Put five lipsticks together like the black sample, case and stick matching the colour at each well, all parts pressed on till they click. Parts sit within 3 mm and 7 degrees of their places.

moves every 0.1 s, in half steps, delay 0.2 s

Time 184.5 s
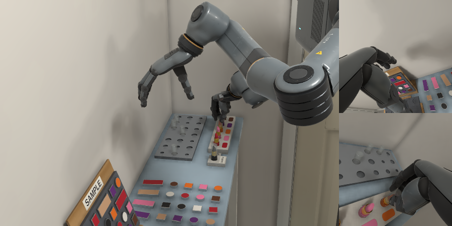C524 R538684641496600508456491589010t514537622i525561625m506564625r486543557e637613625 L492609520499600500600501505096t517513622i529394623m506393625r482393621e555577440

R500482500
R502466499
R502460499
R500462504e508492509
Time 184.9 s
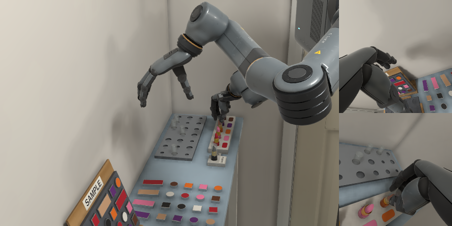C524 R537683641496600508456491589010t514537622i525561625m506564625r486543557e637612625 L492609521500600500600500505096t517513622i529394623m506393625r482393621e555577440

R506472526e511486519
R513484550
R516500558
R517512553
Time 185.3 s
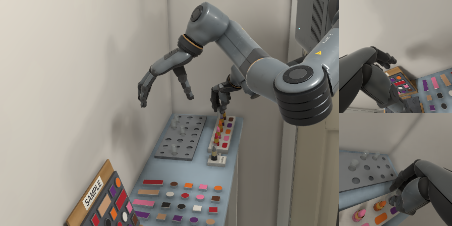C524 R538675643496600508456491589010t514537622i525561625m506564625r486543557e639610627 L492609520500600500600500505096t517513622i529394623m506393625r482393621e555578440

R511510531
R503502510
R500500500
hold
